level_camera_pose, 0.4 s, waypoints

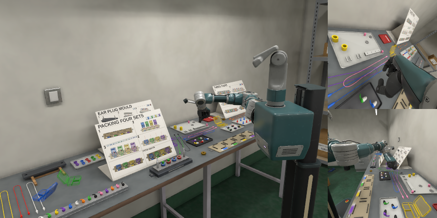R 239 560 1595, 0 100 0, 39 0 92, 14, tips 17 27 107, 18 67 108, 6 44 74, -10 40 66, -21 39 59. Base. Camera 668, -1 27 96, 100 5 0
R560640649500600500539500592014t500500500i500500500m500500500r500500500l500500500 B500500500

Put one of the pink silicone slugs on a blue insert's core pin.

R575641685499600500563500577013m499500500
